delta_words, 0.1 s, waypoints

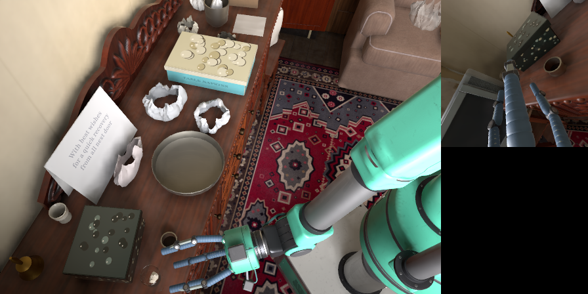R -103 790 169, -96 21 -20, -17 19 97, 81. Camera 871, 1 84 54, 100 -1 0

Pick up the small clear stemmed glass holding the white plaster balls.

R left 53 down 11 near 13 tipaway 0
